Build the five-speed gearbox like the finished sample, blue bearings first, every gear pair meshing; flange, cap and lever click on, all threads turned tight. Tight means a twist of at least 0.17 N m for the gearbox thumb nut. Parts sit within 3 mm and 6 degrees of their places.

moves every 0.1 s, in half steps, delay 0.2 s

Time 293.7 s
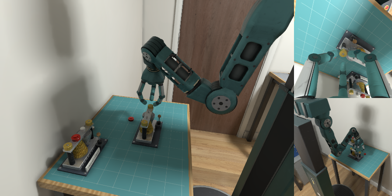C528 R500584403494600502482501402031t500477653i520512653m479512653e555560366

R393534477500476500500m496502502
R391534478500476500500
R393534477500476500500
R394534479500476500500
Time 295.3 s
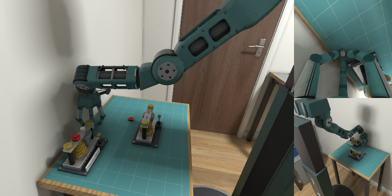C528 R439606390497600500531501405028t500478653i519511652m481511652e511536366

hold
R498500501
hold
hold
hold
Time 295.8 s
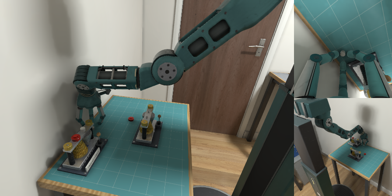C528 R439606390497600500531501405028t500478653i519511652m481511652e511536366

R502514499
R504526500
R502526499
R500518500
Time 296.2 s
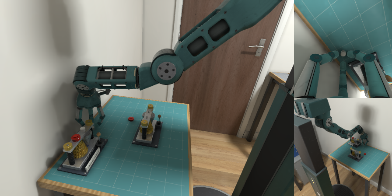C528 R439607390497600500531501405028t500478653i519511652m481511652e510536366

R500512500
R500508500
R500504500501500502500
hold
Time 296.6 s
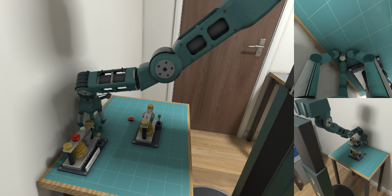C528 R439612390497600500531501405028t500478653i519511652m481511652e509534367

hold
hold
Rt500506499i496498500m504498500
hold
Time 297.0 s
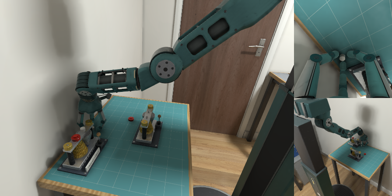C528 R439612390496600501531502405028t500478653i519511652m481511652e509535367

Rt500506500m504498500
R498504501t500504500i496498500m504497500
Rt500504500i496498500m504498500
Rt500505500m505497500
